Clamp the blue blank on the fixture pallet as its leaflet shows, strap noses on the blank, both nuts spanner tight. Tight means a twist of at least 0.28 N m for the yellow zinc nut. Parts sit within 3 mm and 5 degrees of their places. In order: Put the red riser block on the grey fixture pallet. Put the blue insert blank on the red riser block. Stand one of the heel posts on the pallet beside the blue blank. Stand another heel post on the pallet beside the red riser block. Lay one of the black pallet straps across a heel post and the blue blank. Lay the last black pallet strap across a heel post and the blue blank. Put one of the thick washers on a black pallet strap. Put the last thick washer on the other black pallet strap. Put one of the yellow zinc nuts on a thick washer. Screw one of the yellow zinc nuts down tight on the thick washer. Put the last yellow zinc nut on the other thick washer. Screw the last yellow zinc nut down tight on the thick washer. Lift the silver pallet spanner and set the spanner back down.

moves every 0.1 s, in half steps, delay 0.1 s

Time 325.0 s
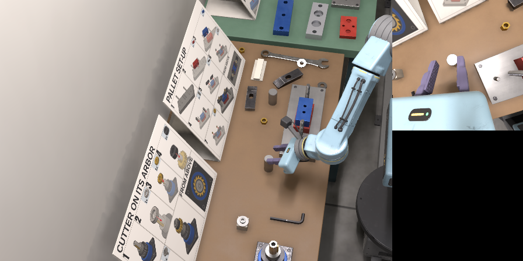C554 R536886503428560535544499590038e613809539

R499510502497500500500
R495522503e483510504
R489532507e476516504
R486538507497502500500
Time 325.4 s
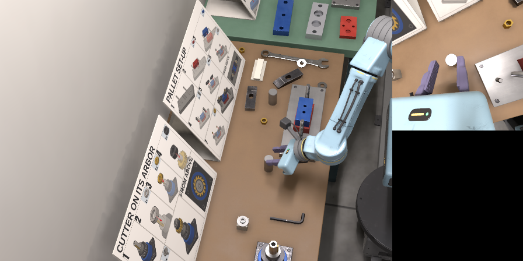C554 R535890504428560535544501590038e611810540

R486540507
R486538507500500500500
R489530504
R492520501500500500462
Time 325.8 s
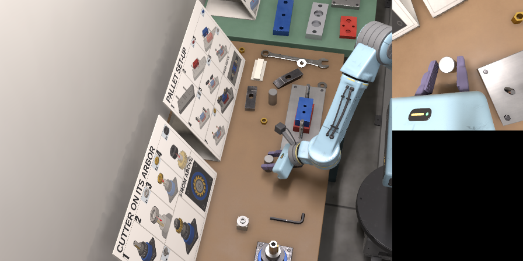C554 R532898505428561535545501589038e606814539

R496508499
R497502497
hold
hold
